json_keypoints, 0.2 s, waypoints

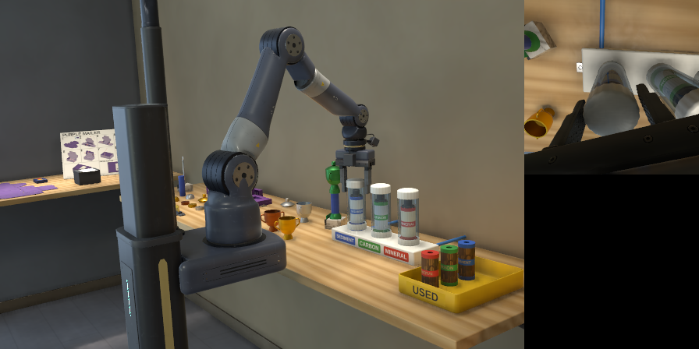R 518 56 166, 0 0 -100, 37 -93 0, 67. Base. Camera -582 -1233 503, 51 85 -16, 85 -52 -5
{"arm": {"points": [517.6, 55.2, 286.5, 502.0, 96.1, 166.6, 533.7, 15.4, 166.3]}, "base": [0.0, 0.0, 0.000]}

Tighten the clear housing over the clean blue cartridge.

{"arm": {"points": [518.7, 55.3, 286.6, 484.8, 83.1, 166.7, 552.4, 28.7, 166.4]}, "base": [0.0, -0.2, 0.000]}
